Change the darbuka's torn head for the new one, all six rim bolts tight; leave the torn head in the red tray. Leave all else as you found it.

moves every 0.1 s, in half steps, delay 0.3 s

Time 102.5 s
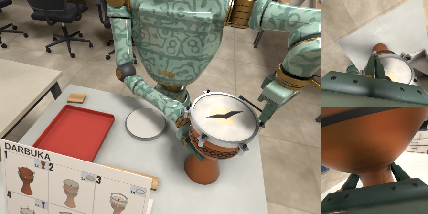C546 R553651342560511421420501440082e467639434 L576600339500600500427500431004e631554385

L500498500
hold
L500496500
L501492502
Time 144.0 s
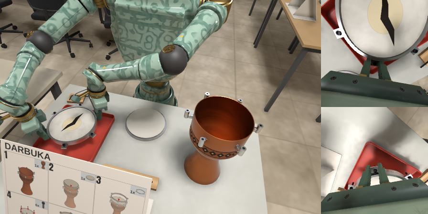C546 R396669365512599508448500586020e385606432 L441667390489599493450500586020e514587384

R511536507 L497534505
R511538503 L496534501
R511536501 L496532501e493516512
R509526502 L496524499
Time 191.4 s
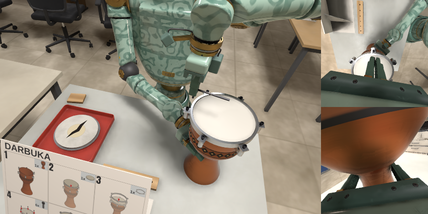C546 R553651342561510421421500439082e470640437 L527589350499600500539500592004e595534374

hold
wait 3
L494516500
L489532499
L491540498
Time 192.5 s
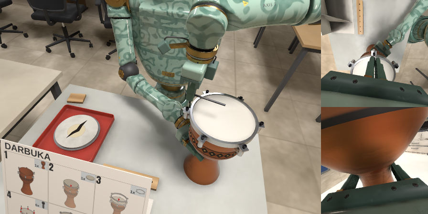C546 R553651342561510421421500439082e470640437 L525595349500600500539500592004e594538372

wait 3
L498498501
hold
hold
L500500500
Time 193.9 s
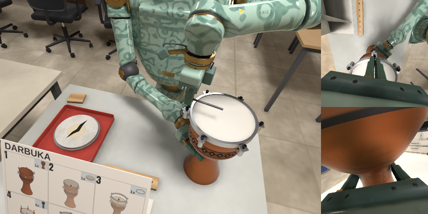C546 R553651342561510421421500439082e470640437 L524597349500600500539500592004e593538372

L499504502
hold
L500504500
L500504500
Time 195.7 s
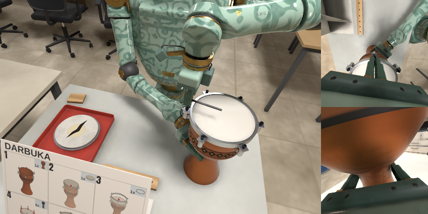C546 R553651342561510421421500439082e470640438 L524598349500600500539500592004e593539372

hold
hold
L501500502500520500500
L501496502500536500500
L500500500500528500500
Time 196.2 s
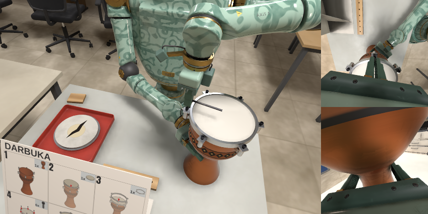C546 R553651342561510421421500439082e470640437 L524598349500600500539500592004e593539371

L500504500
hold
L501502502500500500500
hold
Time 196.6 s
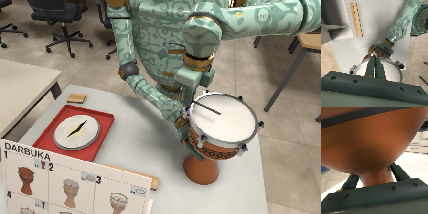C546 R553651342561510421421500439082e470640438 L524599349500600500555500584004e593541371

L502502499
L502502499500504500500
L502496499500520500500
L500494500500534500500
L500498500500526500500
L501506502
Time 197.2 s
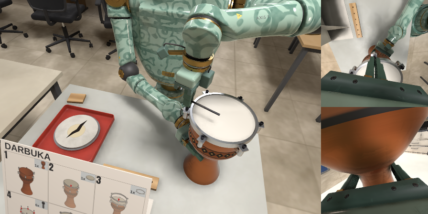C546 R553651342561510421421500439082e470640437 L524599350500600500556500583004e594542371

hold
hold
L500500500499520498500
L500496500499536498500
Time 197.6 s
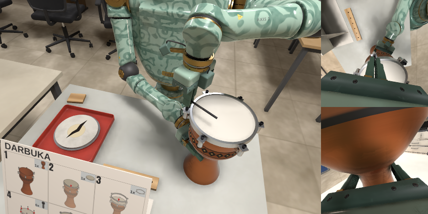C546 R553651342561510421421500439082e470640437 L524599350500600500568500573004e594543370

L500500500500528500500
L500504500
L501506502
hold
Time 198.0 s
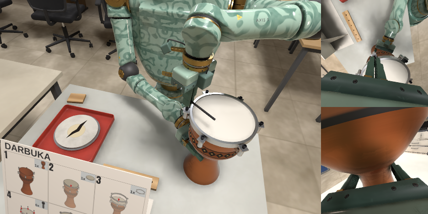C546 R553651342561510421421500439082e470640437 L524599349500600500579500562004e594545369

L500504500500500500500
hold
L500504500500504500500
L500500500500518500500
L501496502500532500500
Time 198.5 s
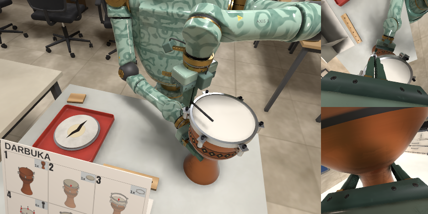C546 R553651342561510421421500439082e470640437 L524599350500600500580500560004e594545369

L501498502500526500500
L499504502
L499506502500502500500
hold
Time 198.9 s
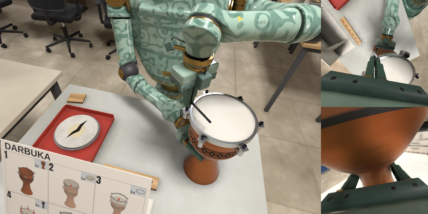C546 R553651342561510421421500439082e470640437 L524599350500600500587500550004e594546369

hold
L501498502500518500500
L502496499500536500500
L502500499500528500500
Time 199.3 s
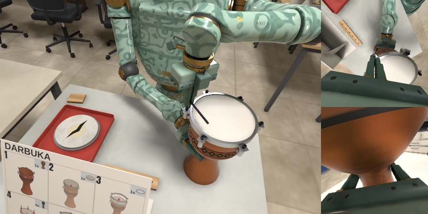C546 R553651342561510421421500439082e470640437 L524599350500600500589500545004e594547369

L501506502
L501506502500502500500
hold
L500504500
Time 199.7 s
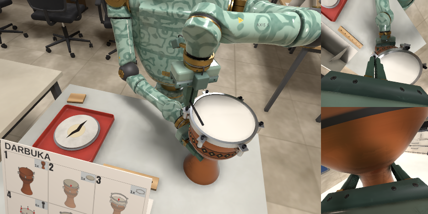C546 R553651342561510421421500439082e470640438 L525599350500600500596500529004e594549368

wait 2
L501498498
L503496497
L501500498
L502506499
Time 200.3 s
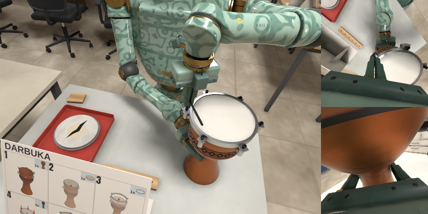C546 R553651342561510421421500439082e470640437 L525599350500600500596500529004e594549368

hold
hold
L499500502
L499498504
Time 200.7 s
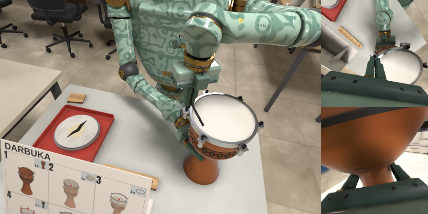C546 R553651342561510421421500439082e470640437 L525598349500600500596500529004e594549368

L499500504
L501504502
L501506502
hold
hold
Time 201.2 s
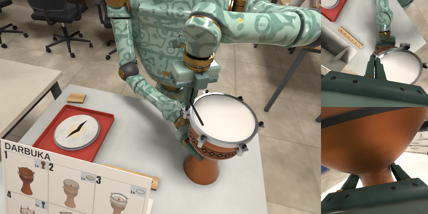C546 R553651342561510421421500439082e470640438 L525599350500600500596500529004e594549368

L500498500500510500500
L500496500500518500500
L500500500500514500500
L501506502
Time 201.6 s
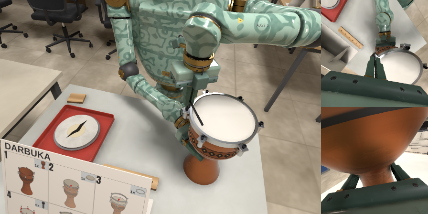C546 R553651342561510421421500439082e470640437 L525599350500600500596500528004e595549368

hold
L500504500
hold
hold
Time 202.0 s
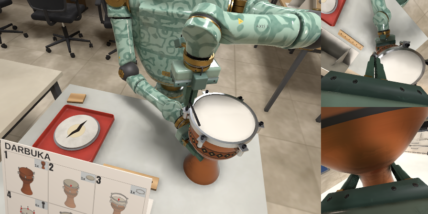C546 R553651342561510421421500439082e470640438 L525599350500600500598500520004e594550368

L500498500500480500500
L500496500500464500500
L500500500500472500500
L501504502
L501504502500498500500
L500504500
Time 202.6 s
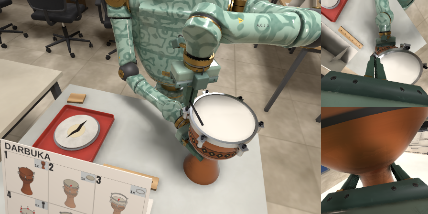C546 R553651342561510421421500439082e470640438 L525599350500600500595500533004e594548369

hold
hold
L500500500500480500500
L500496500500464500500
L501498502499472498500
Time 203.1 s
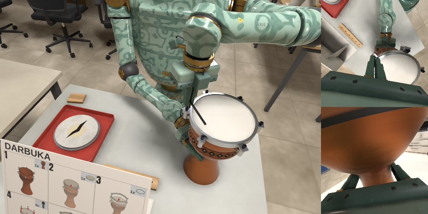C546 R553651342561510421421500439082e470640437 L524599350500600500593500537004e594548369

L501504502
hold
hold
L500500500500480500500
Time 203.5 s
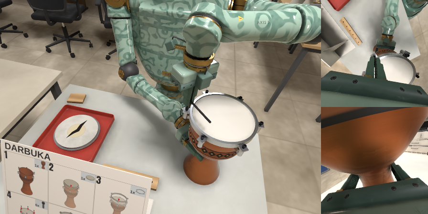C546 R553651342561510421421500439082e470640437 L524599350500600500585500553004e594546369

L500496500500464500500
L500498500500472500500
L500504500
L500506500
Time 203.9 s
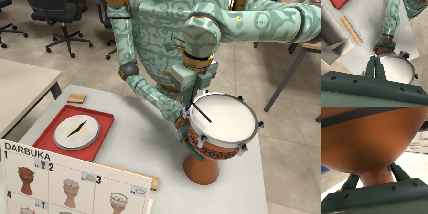C546 R553651342561510421421500439082e470640437 L524599350500600500582500557004e594546369

hold
hold
L502498499500480500500
L502496499500464500500
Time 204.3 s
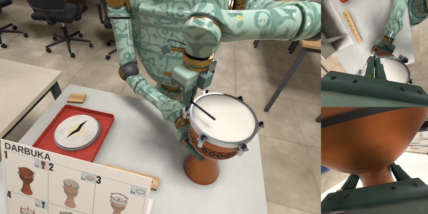C546 R553651342561510421421500439082e470640437 L524599350500600500575500567004e594545370

L500500500500472500500
L501504502
L501504502
hold
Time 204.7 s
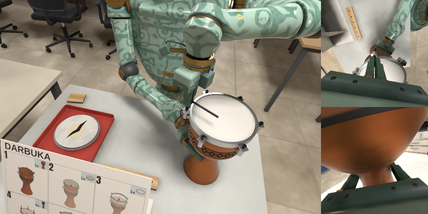C546 R553651342561510421421500439082e470640438 L524599349500600500563500578004e594543370

hold
L500500500500500500540
L500500500500500500540
L501500502500500500540
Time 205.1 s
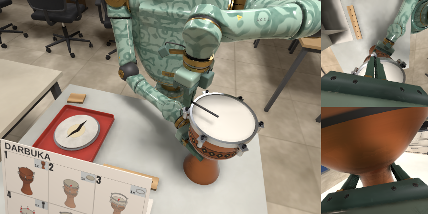C546 R553651342561510421421500439082e470640438 L524599350499600500562500579004e594543370

L501500502499500498535
hold
L500498500500500500500
L507500496
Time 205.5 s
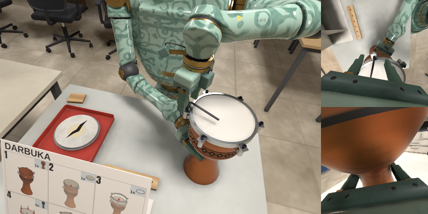C546 R553651342561510421421500439082e470640438 L524599350500600500562500579074e594543370

L538504468500496500500
L565508439500494500500e539514505
L552506428500492500500
L514502435500492500500
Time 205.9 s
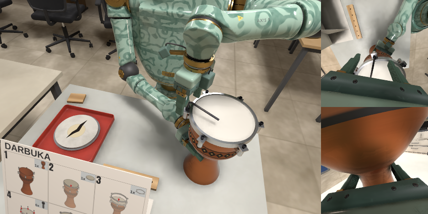C546 R553651342561510421421500439082e470640437 L527600347500600500561500579079e596544370

L486500448498492501500
L479500458498492499500
L473500464498492499500
L461498466498492501500
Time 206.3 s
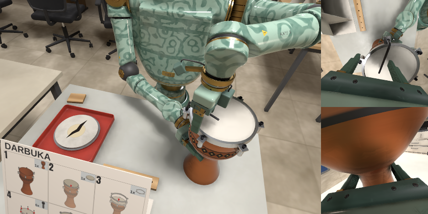C546 R553651342561510421421500439082e470640438 L533601335500600501557500582079e597546370

L439498472498492501500
L421500486500492500500
L408500519500494500500
L412498554498492501500
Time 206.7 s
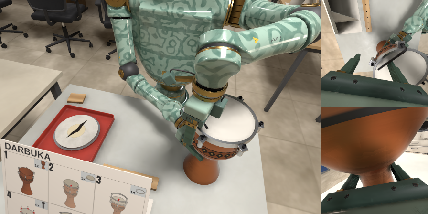C546 R553651342561510421421500439082e470640438 L525601326500600500551500586079e584548367

L443498588498492501500e487470512
L482498608498492501500
L529498602500492500500
L565498583501492502500
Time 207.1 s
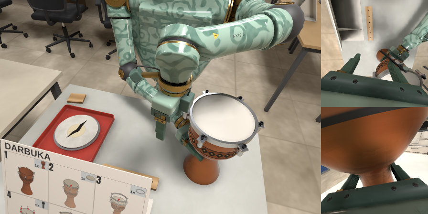C546 R553651342561510421421500439082e470640438 L509601333500600500547500588079e573547367

L599500543502492501500
L620500502502492499500
L606500443502492499500
L573500397502494499500
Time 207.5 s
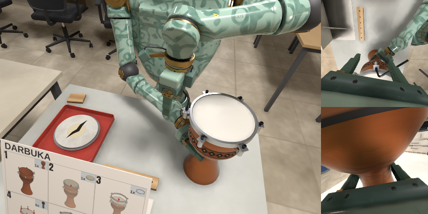C546 R553651342561510421421500439082e470640437 L516601351499600499542501591079e584540370

L516500378501492498500
L461500391501492498500
L413500432
L391500476e384504491
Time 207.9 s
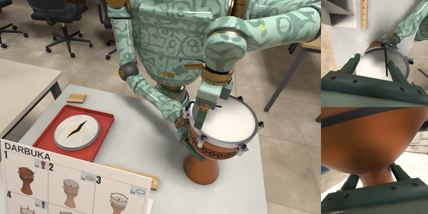C546 R553651342561510421421500439082e470640437 L534601334499600500536500593079e597544370

L395500532e417490502
L419498570
L460498596
L502498604
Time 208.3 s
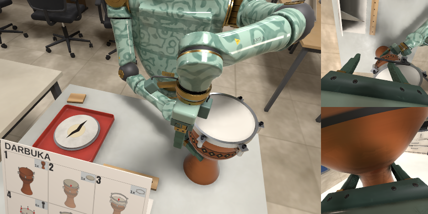C546 R553651342561510421421500439082e470640438 L517601327500600501534499594079e579546367

L549498594
L584498571
L609500524
L613500474e599508518
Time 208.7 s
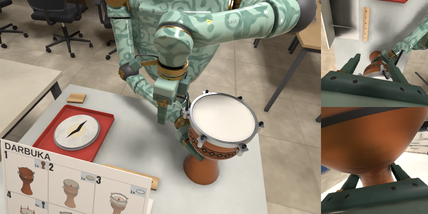C546 R553651342561510421421500439082e470640438 L511601346500600500535500594079e577542369

L586500418
L541500379
L481502380
L433500409
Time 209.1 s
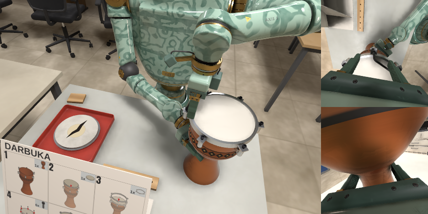C546 R553651342561510421421500439082e470640438 L532601347499600499535501594079e598540372

L399500457
L389500504
L406500555
L435498590e484472511
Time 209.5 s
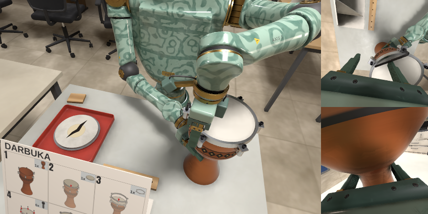C546 R553651342561510421421500439082e470640438 L526601326500600501534499594079e588546368

L481498604e527462513
L524498599
L570498579
L601498551
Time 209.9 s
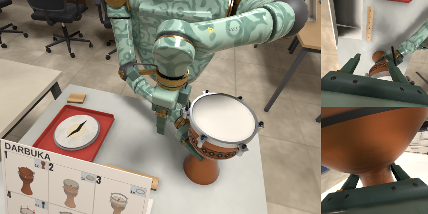C546 R553651342561510421421500439082e470640438 L509601338500600500535500594079e574544368

L614498497
L605500446
L563502398
L511502378
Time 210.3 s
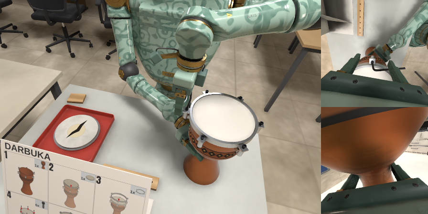C546 R553651342561510421421500439082e470640437 L524601352500600499535501594079e591539371

L451500393
L410500429
L392498482e391500491
L394500530
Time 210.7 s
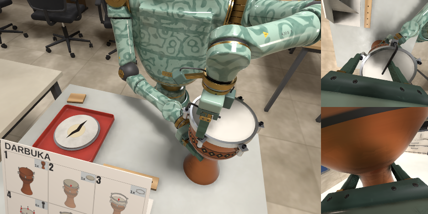C546 R553651342561510421421500439082e470640437 L533601331500600501534499594079e596544370

L422498575496500501500
L458498602
L506498605
L545498593
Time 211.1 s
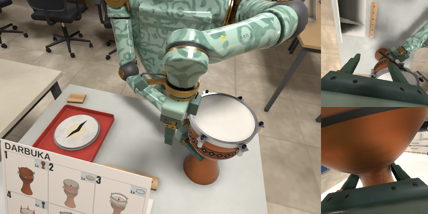C546 R553651342561510421421500439082e470640438 L512602330500600501534499594079e575545368

L585498562
L611498527e609488522
L606500483e593504518
L583500448
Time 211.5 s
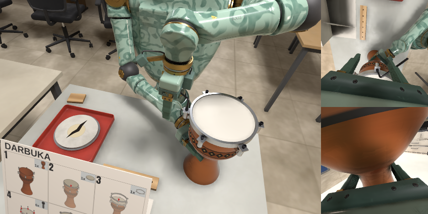C546 R553651342561510421421500439082e470640438 L518601351500600499535501594079e588539371

L546498432
L516496435
L496496451
L488494468
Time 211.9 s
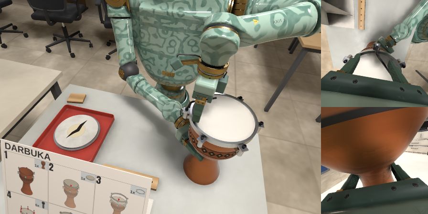C546 R553651342561510421421500439082e470640438 L534601345499600500535501594079e600540373

L488492487
L488492502
L491494519
L490498536501500502500
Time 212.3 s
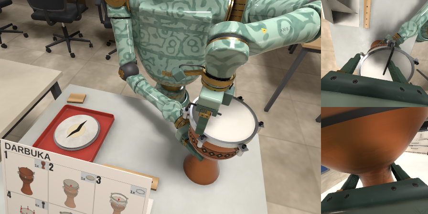C546 R553651342561510421421500439082e470640438 L533601336500600500535500594079e597543371

L475504557505500515500
L460506568510500526500
L469506551508500520500
hold
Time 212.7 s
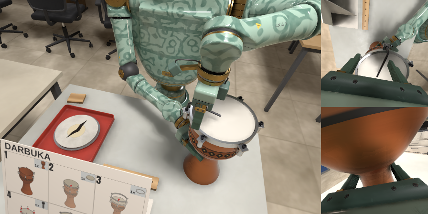C546 R553651342561510421421500439082e470640438 L531600341498600500535500594079e597542371

hold
hold
L501498502500500500460
L501498502500500500460
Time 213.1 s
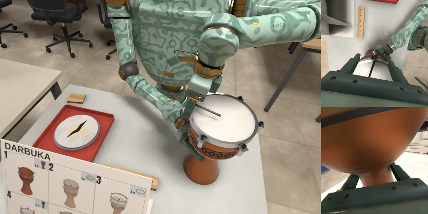C546 R553651342561510421421500439082e470640438 L526601349487599504535500594079e601544372

L501498502500500500460
L500500500500500500460
hold
hold
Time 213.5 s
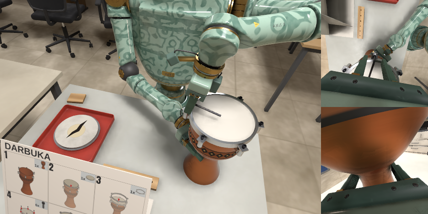C546 R553651342561510421421500439082e470640438 L526601349487599504535500594027e601544372

L500500500500506500500
L498500501496534495500
L498500499494566487500
L496500499489584484500
